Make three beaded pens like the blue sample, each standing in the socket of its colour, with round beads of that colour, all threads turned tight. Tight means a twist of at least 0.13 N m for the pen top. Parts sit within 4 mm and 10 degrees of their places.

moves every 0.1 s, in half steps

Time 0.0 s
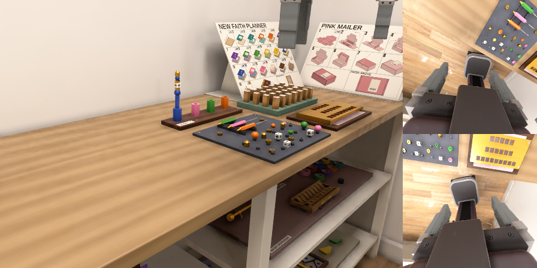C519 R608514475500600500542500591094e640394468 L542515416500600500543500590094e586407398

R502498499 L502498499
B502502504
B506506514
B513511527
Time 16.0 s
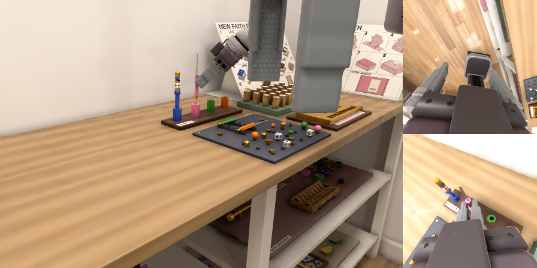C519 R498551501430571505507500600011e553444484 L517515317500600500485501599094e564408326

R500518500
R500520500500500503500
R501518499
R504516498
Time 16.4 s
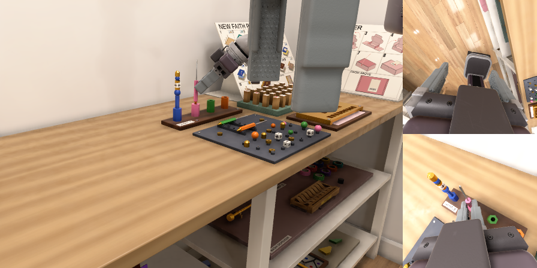C519 R498556502429570505507500600011e553449485 L517515317500600499485501599094e564408326

R504516498
R501518499
R501520499
R501522499
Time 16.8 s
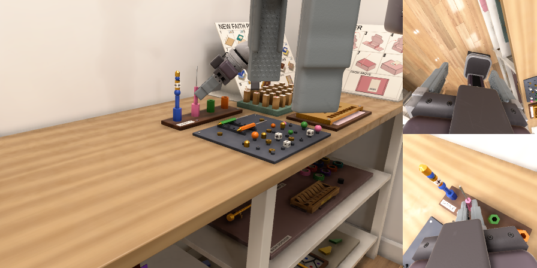C519 R498560502429570505507500600011e552453486 L517515317500600499485501599094e564408326

R503520500
R503510500
hold
hold
hold
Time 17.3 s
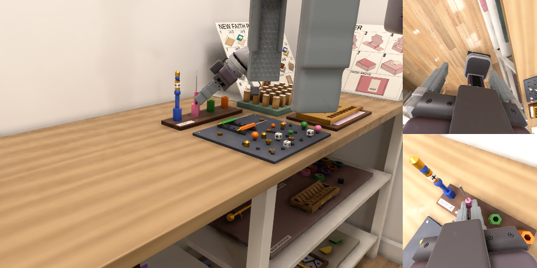C519 R498564502428570505507500600011e552456486 L517515317500600499485501599094e564408326

hold
R501498499500502500511
hold
R503496497500500500500
hold
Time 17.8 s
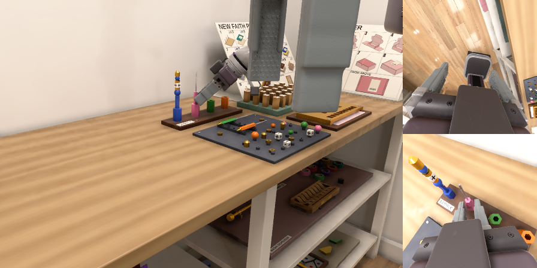C519 R498564502429570505508500600022e552456486 L517515317500600499485501599094e564408326

hold
R501498499
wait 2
R521492498
R539486495
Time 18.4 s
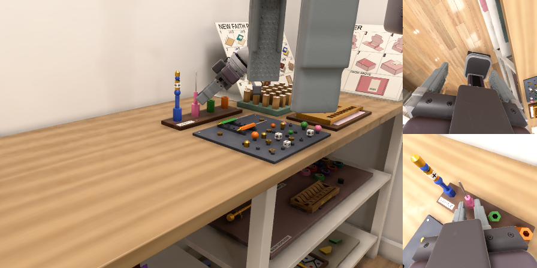C519 R501563501429570505508500600022e553455486 L517515317500600499485501599094e564408326

R551484495500504497500
R551486495500508492500
R535494494499518486500
R519502493499526480500
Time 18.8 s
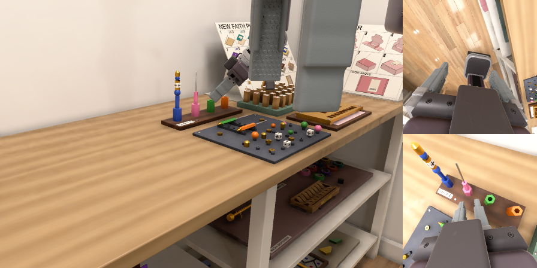C519 R509561501433574510515500599022e556450486 L517515317500600499485501599094e564408326

R514504491497528476500
R514504491494530473500
R515504492493528475500
R515502492493528475500
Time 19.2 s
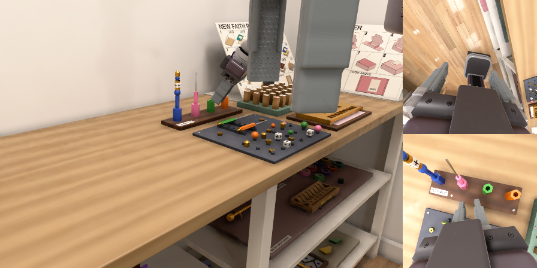C519 R512563499453586520538499593022e550445479 L517515317500600499485501599094e564408326

R517502491490528475500
R514502491487528475500
R512502489485526478500
R512502489482526478500
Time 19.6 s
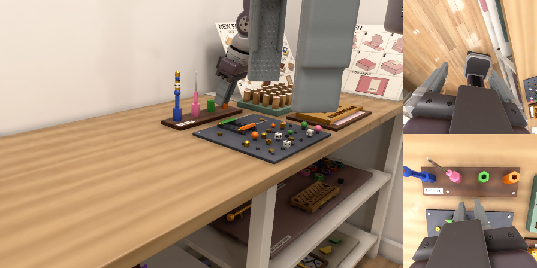C519 R515564497474595518556500583022e546442475 L517515317500600499485501599094e564408326

R514500491481528480500
R512500489481528483500e483498504 Le500502500
R512500489481526483500
R512500489481528483500
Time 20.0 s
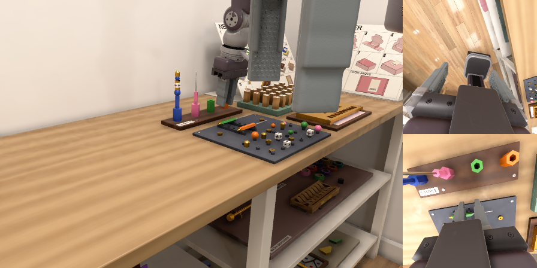C519 R517564495490599508572502569022e544442475 L517515317500600499485501599094e564408326

R511500488482528481500
R511500488483528480500
R512498489486528479500
R512498489486528479500
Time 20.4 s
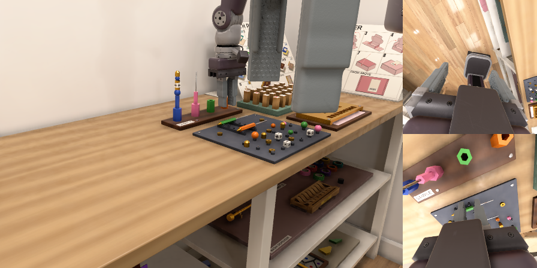C519 R519564493506600496585497552022e542445476 L517515317500600499485501599094e564408326

R511500488486528479500
R511498488485528481500
R509498487484530485500
R509498487482532490500
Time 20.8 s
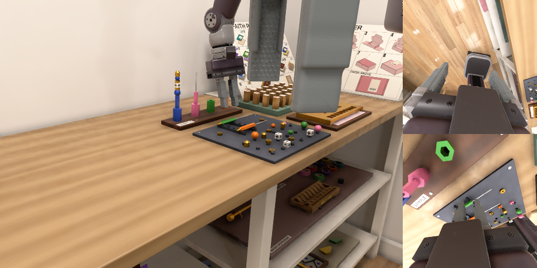C519 R521565490516597482594490533022e542450477 L517515317500600499485501599094e564408326

R506498487483532495500
R505498488483534498500
R504498487483534501500
R502498489482534502500
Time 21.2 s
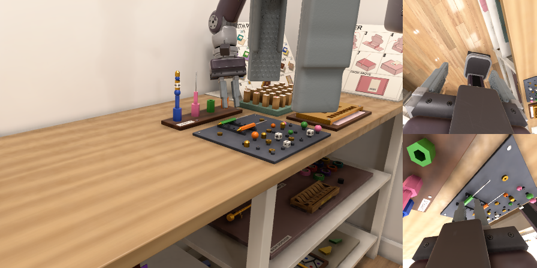C519 R521565488511593465599492509022e544453481 L517515317500600499485501599094e564408326

R502498489483534504500
R502498489485534505500
R501496487483534506500
R501496490483534506500
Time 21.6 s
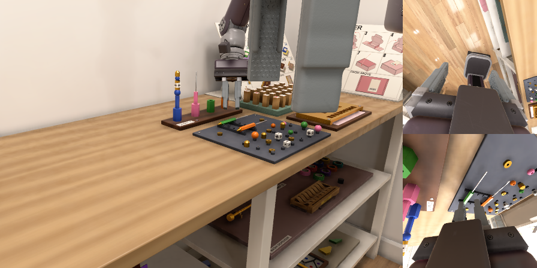C519 R521565486497588453599495484022e549455486 L517515317500600500485501599094e564408326

R500498492485534508500
R500498492485534508500
R500496492486534509500
R500496492488534511500
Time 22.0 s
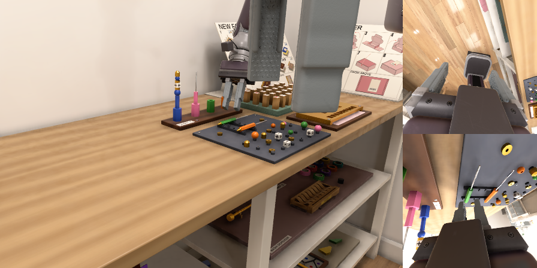C519 R521564484479582447592497460022e553456490 L517515317500600499485501599094e564408326

R500496492486534512500
R501496493486534512500
R500496494488532511500
R498496496489530512500e516504518 Le500502500
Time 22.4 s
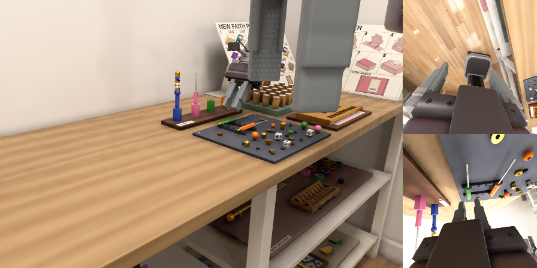C519 R520564483462575447581499441022e559456493 L517515317500600499485501599094e564408326

R500496494492524509500
R501498496495516506500
hold
hold
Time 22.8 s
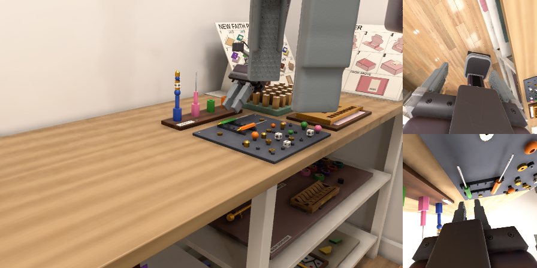C519 R520564483451571449572500431022e561457495 L517515317500600499485501599094e564408326

hold
R501508499
R500518497
R500522497
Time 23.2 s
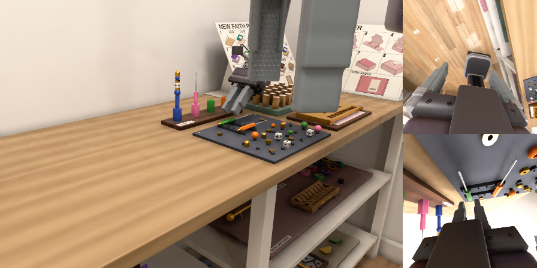C519 R520566482451571449573500431022e560459495 L517515317500600499485501599094e564408326

R501520496
R501518499
R501516499
R501508499
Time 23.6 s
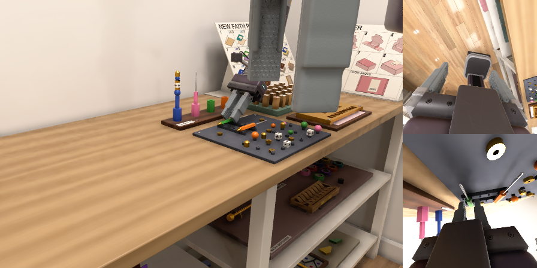C519 R520571482451571449573500431022e560464495 L517515317500600499485501599094e564408326

hold
hold
R504498498500500500487
hold
R501498499
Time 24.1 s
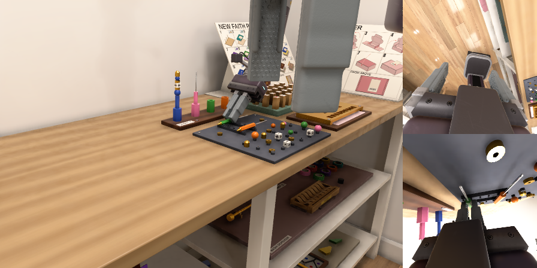C519 R520571482451571449573500431011e560464495 L517515317500600499485501599094e564408326

hold
R501498499500500500497
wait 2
R501478499
R501458499
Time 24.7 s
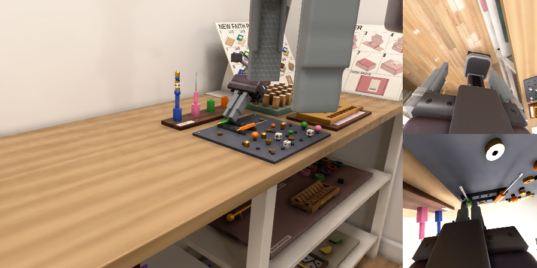C519 R520571482452571449573500431010e560463495 L517515317500600499485501599094e564408326

R501442499
R503438500501496496500
R504458504505486488500
R505484507509478481500
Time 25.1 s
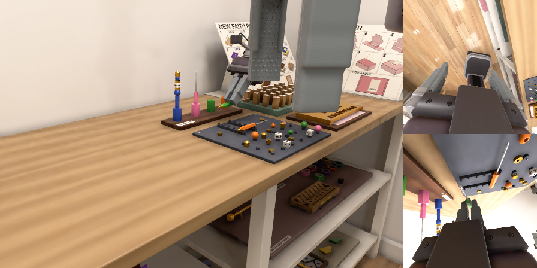C519 R520559483457574448575498434010e559451494 L517515317500600499485501599094e564408326

R502496510512474475500
R502498513514472475500
R502498513517472478500
R502496513519472482500
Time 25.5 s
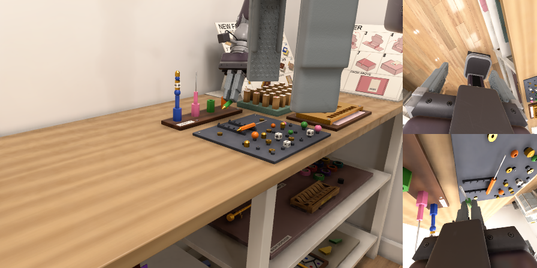C519 R520559486481585450586490450010e553449489 L517515317500600499485501599094e564408326

R502496513520472483500
R504496514523474483500
R501498517526474486500
R498496517528474490500
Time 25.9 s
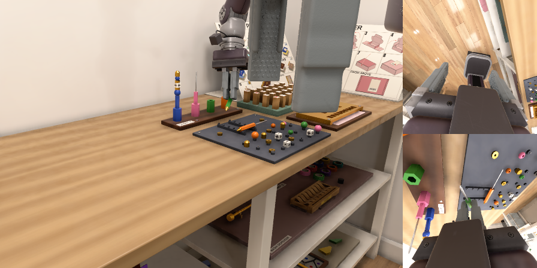C519 R520559489500593463593487466010e548447484 L517515317500600499485501599094e564408326

R497494519529476494500
R497494519530476500500
R497494519531476504500
R494494519530478508500
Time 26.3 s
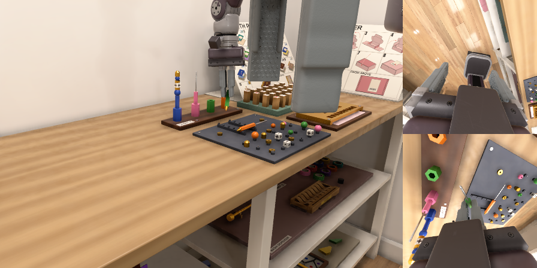C519 R519558494506599486598492481010e544442479 L517515317500600499485501599094e564408326

R491494519528480514500
R488492519528482520500
R488492519525484523500
R488492519525486526500
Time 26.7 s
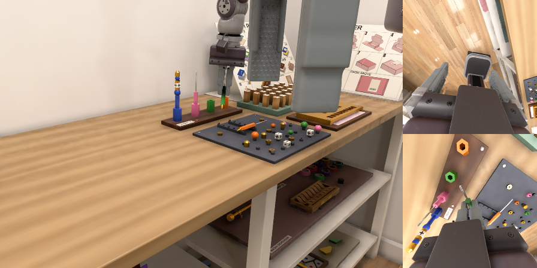C519 R516557497495600504600505493010e544437476 L517515317500600499485501599094e564408326

R488492519525486526500
R485490519525486526500
R487490520527486524500
R490488520528486523500
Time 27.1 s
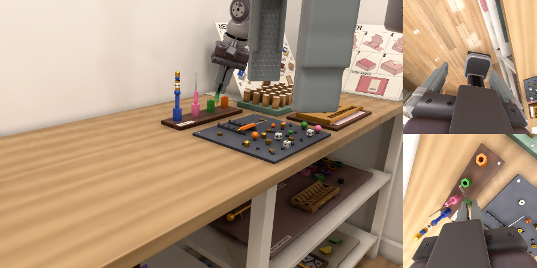C519 R512556502473594522596526509010e546435476 L517515317500600499485501599094e564408326

R490488518531486517500
R490490518533486508500
R494490519534486501500
R495490517535486494500
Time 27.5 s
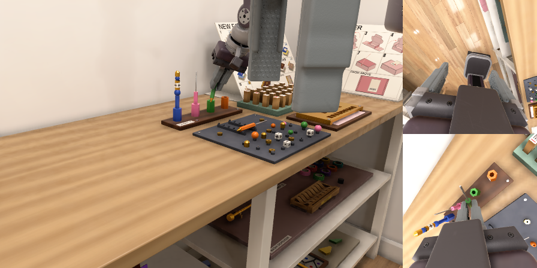C519 R510554507463584540592529526010e545437474 L517515317500600499485501599094e564408326

R495490517535486488500
R497490516533488487500
R498490514532490486500
R498490514529490483500
